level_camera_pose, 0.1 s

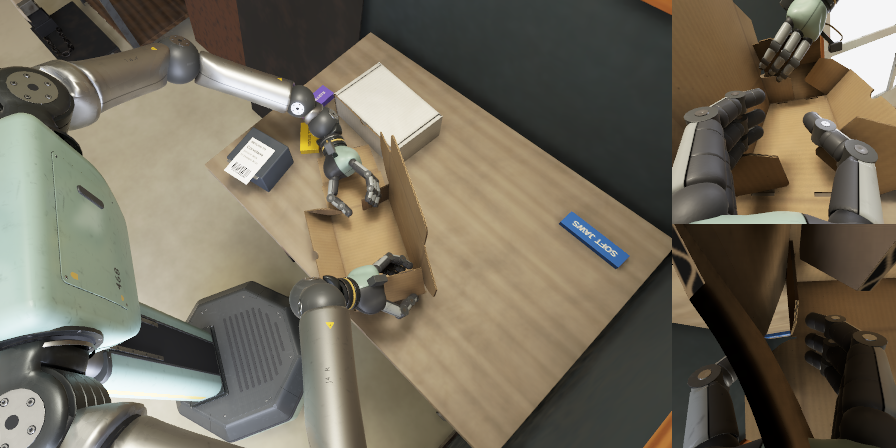R 47 869 237, 72 64 27, -33 -2 94, 44, tips 0 -32 145, 23 30 146, 0 30 146, -23 30 146. L -45 877 430, 35 7 -93, -90 30 -31, 40, tips 0 30 145, 23 -28 147, 0 -28 147, -23 -30 147. Base. Camera 967, -10 91 40, 99 11 0
R512717309572564527467498594044t500500500i500500500m500500500r500500500 L489719357535507407410530469040t500500500i500500500m500500500r500500500 B500500500

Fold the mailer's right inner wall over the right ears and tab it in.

R508712309567569528469492595062t500490500i500511500m500512500r500512500 L489720358535507406410529469041r500502499
